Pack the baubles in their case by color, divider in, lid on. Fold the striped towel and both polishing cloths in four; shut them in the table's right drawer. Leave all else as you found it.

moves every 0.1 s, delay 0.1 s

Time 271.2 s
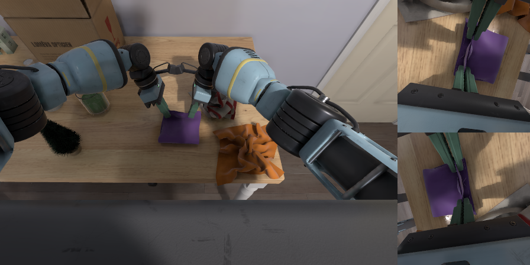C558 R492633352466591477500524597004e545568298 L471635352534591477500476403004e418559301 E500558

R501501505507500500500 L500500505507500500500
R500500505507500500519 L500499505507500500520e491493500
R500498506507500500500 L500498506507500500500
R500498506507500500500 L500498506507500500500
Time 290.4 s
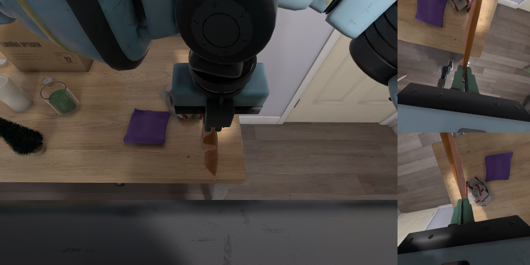C558 R504568349500600498400500500002e563531305 L504569298500599513600500499007e428516303 E500558

hold
hold
hold
hold
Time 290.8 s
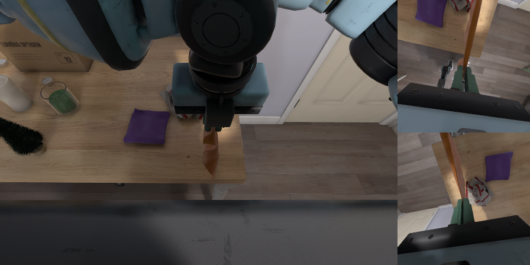C558 R504568349500600498400500500002e563531305 L504569298500599513600500499007e428516303 E500558

hold
hold
hold
hold
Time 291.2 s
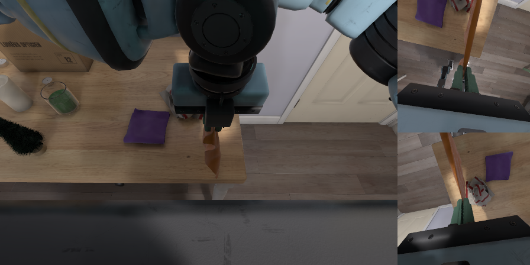C558 R504568349500600498400500500002e563531305 L504569298500599513600500499007e428516303 E500558

hold
hold
hold
hold
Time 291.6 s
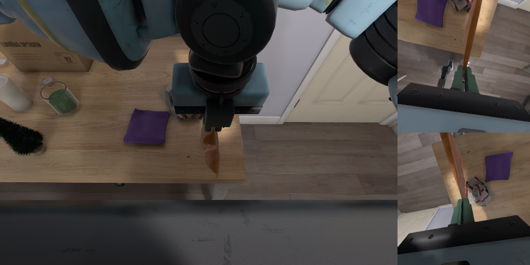C558 R504568349500600498400500500002e563531305 L504569298500599513600500499007e428516303 E500558

hold
hold
hold
hold
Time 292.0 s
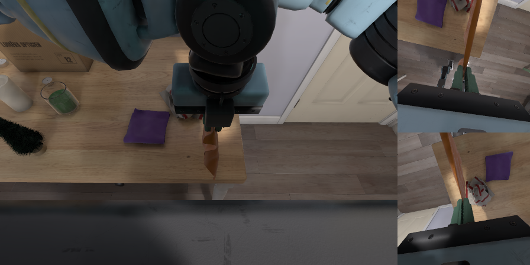C558 R504568349500600498400500500002e563531305 L504569298500599513600500499007e428516303 E500558

hold
hold
hold
R494502501 L494503499
R489504500 L489504500
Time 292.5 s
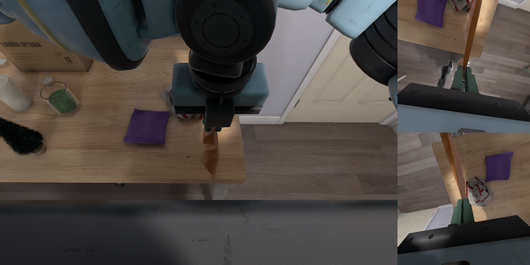C558 R503568349500600498400500500002e562531305 L503569298500599513600500499007e427516303 E500558

R487505499 L487505500
R489506499 L489506500
R492507500 L492507500
R494507500 L494507500
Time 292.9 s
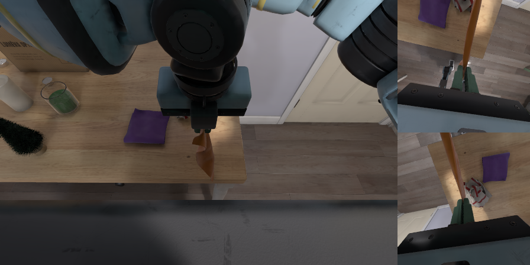C558 R499570349500600498400500500002e559532305 L498572298500599512600500499007e423518303 E500558

R495508500 L495508500
R496508500 L497508500
R498509500 L498509500
R500510500 L500510500
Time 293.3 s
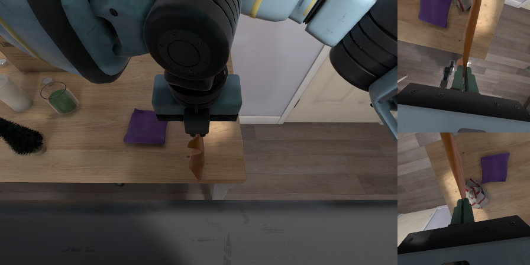C558 R497574348500600498400500500002e558534305 L497575298500599512600500499007e421520303 E500558

R504512500 L504511500
R508512500500500499500 L508512500500500499500
R513513500 L512514500
R515514500500500499500 L516515500500500499500
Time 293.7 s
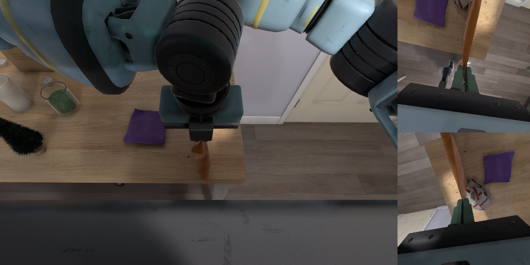C558 R500579348501600498400501500002e561537305 L500580298501599512600499499007e424523304 E500558

R518516500500500498500 L518516500500500498500
R519517500500500498500 L519516500500500497500
R519517500500500498500 L518516499500500497500
R519517500500500498500 L518517499e515507502
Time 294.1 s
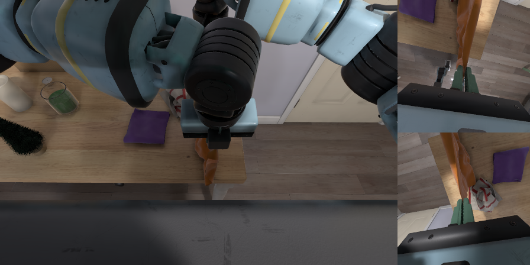C558 R508587348504600498400504500002e568541305 L508588298504599512600496499007e431528305 E500558

R517516500500500498500e514505498 L518516500501501498500
R516515501500501498500 L517515500500501498500
R515514501500500498500 L515514500500500498500
R514515500500500498500 L514514500500500498500
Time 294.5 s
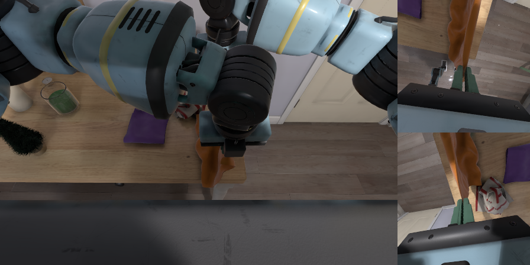C558 R515593348507600498400507500002e573544304 L515595298507599512600494499007e437531306 E500558

R515514500 L515514500500500498500
R516515500500500499500 L516515499500500498500
R517517500500500498500 L517516499500500498500
R518517500500500497500 L518517500500500498500
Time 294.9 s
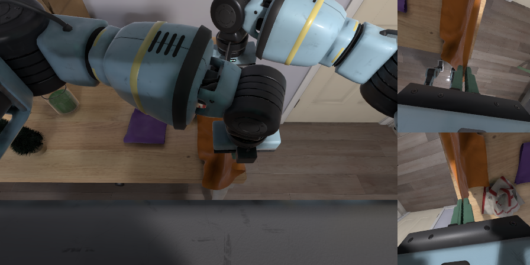C558 R522600348509600498400509500002e578547303 L522601298509599512600491499007e443536306 E500558

R519518500 L519519500500501497500
R519518500500500498500 L518518500
R512511500 L512511500
R504504500 L504503500500500499500
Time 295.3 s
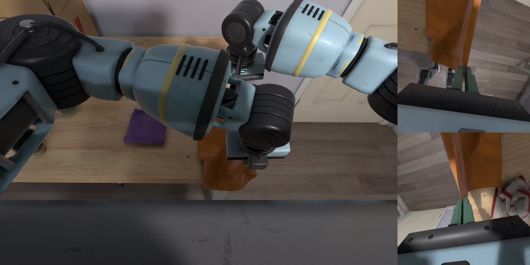C558 R529607348512599498401512500002e582550301 L529608298511599512599489498007e448541305 E500558

hold
hold
hold
hold
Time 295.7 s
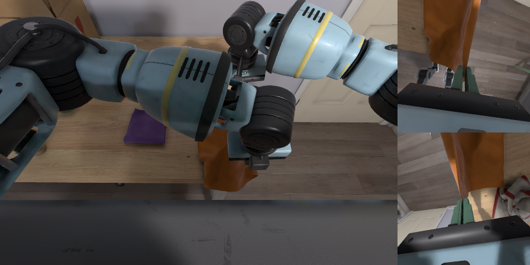C558 R529607348512599498401512500002e583551301 L529608298512599512599488498007e448542305 E500558

hold
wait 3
R499499500 L499499500
R494492500 L494493500500500501500
R488485501500501501500 L488485500
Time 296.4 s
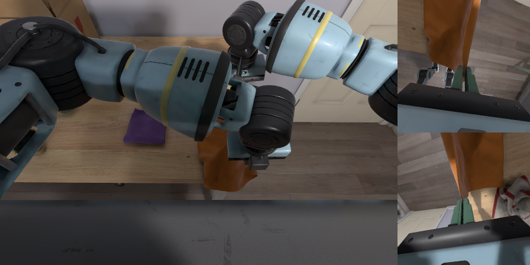C558 R528606348512599498401512500002e582550302 L528607298512599512599488498007e447541305 E500558

R486482501 L484482500500501501500
R486482500500501501500 L483482499500501502500e486484502
R486481500500502502500e492489503 L484482499500501502500
R487482500500502502500e492488503 L484482500500501502500
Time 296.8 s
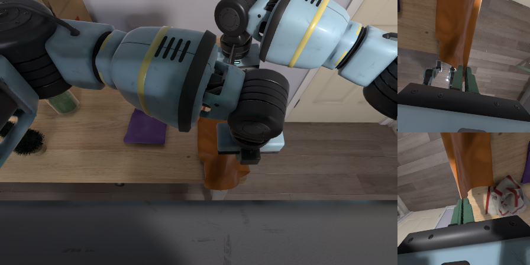C558 R522598348510600498400510502002e578546303 L521599298510599512599490497007e441535306 E500558

R486481501501502502500 L484481500500502502500
R485482500500502502500 L483482500500502502500
R486480500500502502500 L483480500500502502500
R486481500500503502500 L483480500500502502500
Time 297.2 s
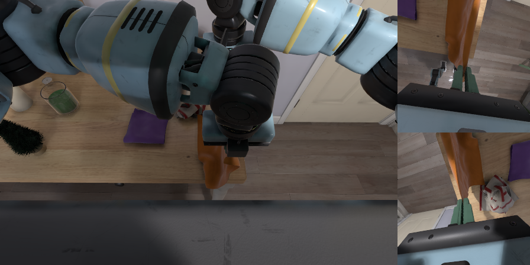C558 R516589348506600498400507505002e574542304 L514590298508599512600493494007e435529306 E500558

R486480500 L482481500500502502500
R486480500501502501500 L481482500499502502500
R485482500501503502500 L480482500500502502500
R486482500500504502500 L479481501500503502500
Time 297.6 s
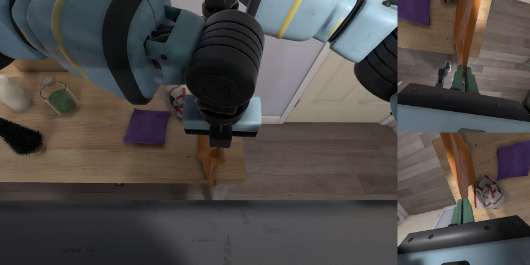C558 R510581348504600498400504509002e569538305 L505582298506599512599496491007e427525305 E500558

R484481500500505502500 L475481501500504502500
R482481499500506502500 L470481501500506502500e471488493
R481481499500507502500 L467481501500507503500e470487491
R483482499501507502500 L468482502500507503500
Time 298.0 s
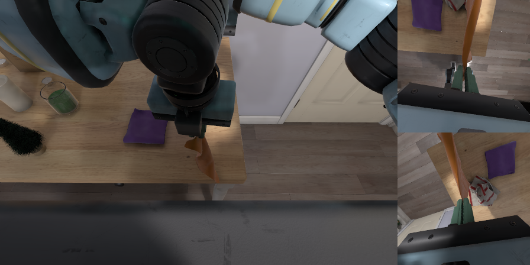C558 R502572348501600498402501517002e563534305 L493574298503599512598499482007e415520302 E500558

R486486499501507502500 L473486501500507502500
R490492499500507502500 L480491501500506502500
R495495500500505501500 L489495501500504502500
R498498500 L496499501
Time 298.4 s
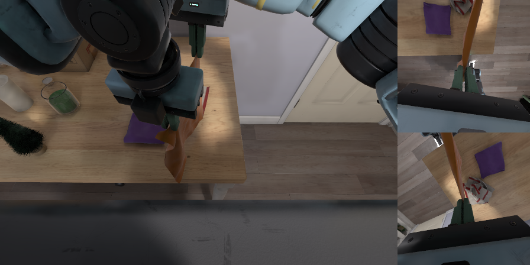C558 R498568348498600498404499527002e559532305 L484569299502599512596501473003e407518299 E500558

R499501500 L499501500500500500495
R500503500 L502503500
R505509500500496500500 L512509499500496500500
R511515501500493500500 L522514499500493500500
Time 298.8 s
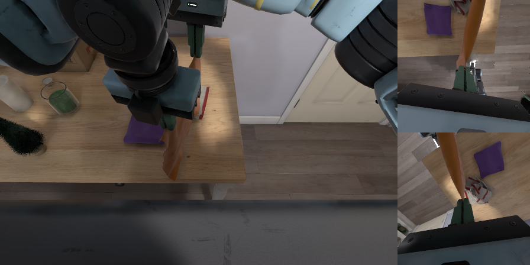C558 R498570348499600499403499525002e560533305 L486571299502599512597501475002e409519300 E500558

R512515502500493500500 L525514499500493500500
R509511502500493500500 L522511499500493499500
R506508501500494500500 L517509498500493499500
R506508500500495499500 L515508499500494499500
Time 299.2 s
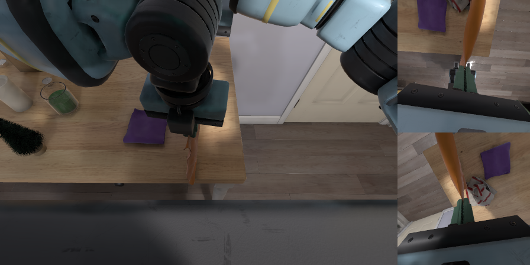C558 R502575348499600498401499514002e564536305 L495576298501599512599501486002e419521303 E500558

R508509500500495499500 L516508500500495499500
R509509500500495499500 L517509500500496499500
R510510501500496499500 L517510499500496498500e516501502
R511511501500496499500e509502500 L518511499500497498500e516503502
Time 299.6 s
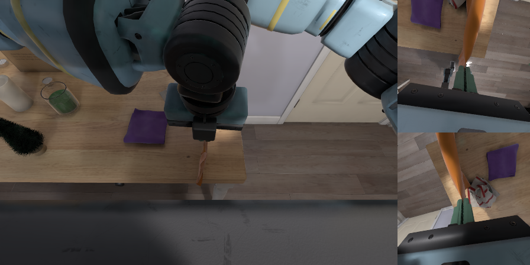C558 R506579348501600499400501508002e567538305 L502580298502599512600499493002e426523304 E500558

R512513500499496498500 L518513500500497498500
R514514500500497498500 L519515500500497498500
R516517500500498498500 L520517500501498497500
R517518500500498497500 L521518499500498497500
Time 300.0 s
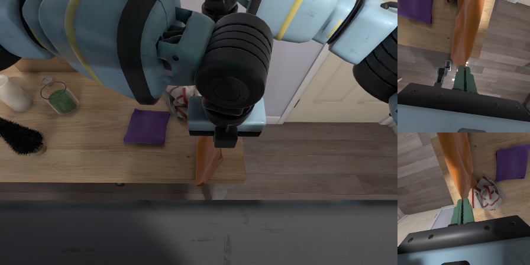C558 R512585348503600498400503503002e572541305 L511587298504599512600496497002e434527305 E500558

R518519500500498497500 L521519500500498497500
R519520500500498498500 L521520500500499497500
R520522500500499498500 L521521500
R521521500500499497500 L522521500500500498500
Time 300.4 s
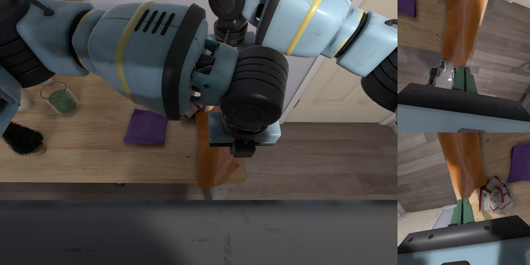C558 R520594348507600499400507501002e577545303 L520596298507599512600493498002e441533306 E500558

R521520499 L521520500500500497500
R520519500500500498500 L520519499500500497500
R518518500500500497500 L519518499500500497500e515509498
R517517500 L517516500501500497500
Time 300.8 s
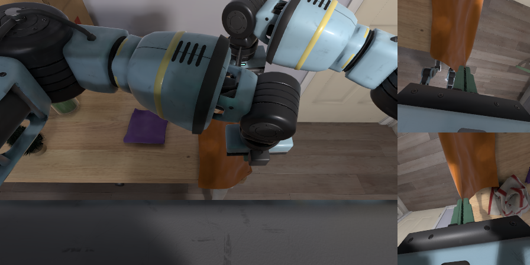C558 R529603348511599498401511500002e583549301 L529604298511599512599489498002e449538305 E500558

R511510500500500499500 L510509501
hold
hold
hold
